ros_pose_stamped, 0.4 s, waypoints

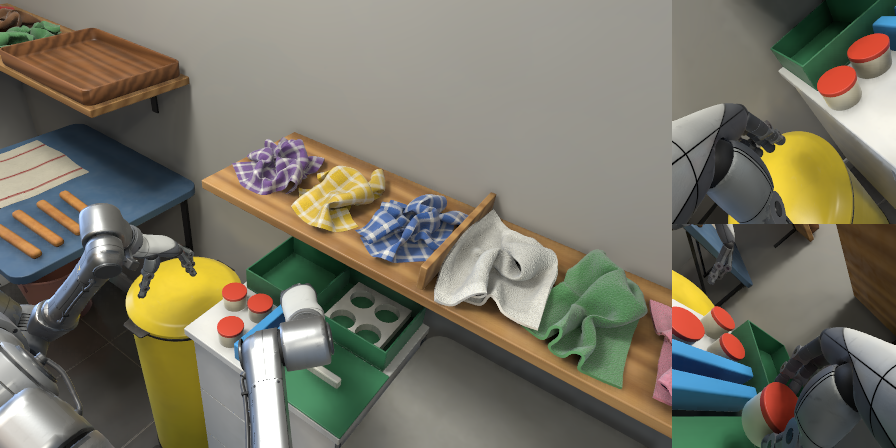R 576 -247 851, 43 16 -89, 44 82 36, 50, tips 13 15 134, 25 81 135, 6 82 135, -11 47 60. L 478 90 788, 0 0 -100, -100 0 0, 104, tips 9 10 133, 25 -112 135, 6 -113 135, -11 -113 131. Base. Camera 57 -743 1637, 62 51 -60, 68 -73 7
right_pose: {position: {x: 0.5764, y: -0.2468, z: 0.8511}, orientation: {x: 0.264, y: 0.935, z: 0.139, w: 0.191}}
right_gripper: {position: 0.0499}
right_thumb: {thumb_x: 0.0128, thumb_y: 0.0152, thumb_z: 0.1341}
right_index: {index_x: 0.0253, index_y: 0.0810, index_z: 0.1350}
right_middle: {middle_x: 0.0064, middle_y: 0.0817, middle_z: 0.1353}
right_ring: {ring_x: -0.0107, ring_y: 0.0467, ring_z: 0.0605}
left_pose: {position: {x: 0.4780, y: 0.0899, z: 0.7880}, orientation: {x: 0.707, y: -0.707, z: -0.002, w: 0.000}}
left_gripper: {position: 0.1037}
left_thumb: {thumb_x: 0.0088, thumb_y: 0.0100, thumb_z: 0.1331}
left_index: {index_x: 0.0249, index_y: -0.1124, index_z: 0.1349}
left_middle: {middle_x: 0.0065, middle_y: -0.1126, middle_z: 0.1353}
left_ring: {ring_x: -0.0114, ring_y: -0.1133, ring_z: 0.1313}
base: {forward: 0.0000, left: 0.0000, turn_left: 0.000}

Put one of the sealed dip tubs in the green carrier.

right_pose: {position: {x: 0.6162, y: -0.3038, z: 0.8516}, orientation: {x: 0.261, y: 0.926, z: 0.153, w: 0.226}}
right_gripper: {position: 0.0350}
right_thumb: {thumb_x: 0.0128, thumb_y: 0.0283, thumb_z: 0.1329}
right_index: {index_x: 0.0248, index_y: 0.0761, index_z: 0.1343}
right_middle: {middle_x: 0.0063, middle_y: 0.0750, middle_z: 0.1334}
right_ring: {ring_x: -0.0107, ring_y: 0.0460, ring_z: 0.0608}
left_pose: {position: {x: 0.4779, y: 0.0901, z: 0.7881}, orientation: {x: 0.707, y: -0.707, z: -0.001, w: 0.000}}
